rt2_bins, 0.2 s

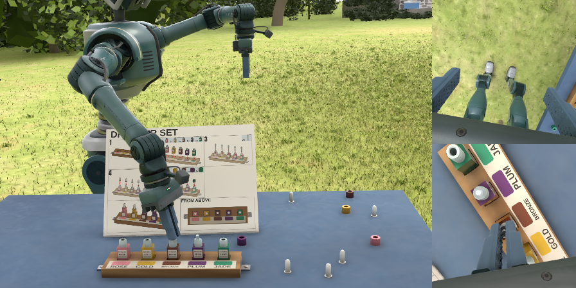R 302 -747 85, 24 -9 -97, -35 -94 0, 7. L 461 62 351, 0 0 -100, 0 -100 0, 110. Base. Camera 520 -1946 612, -9 96 -25, 100 8 -4

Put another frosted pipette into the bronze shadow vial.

0 128 128 128 128 128 128 208 128 128 128 128 128 128 0 128 128 128
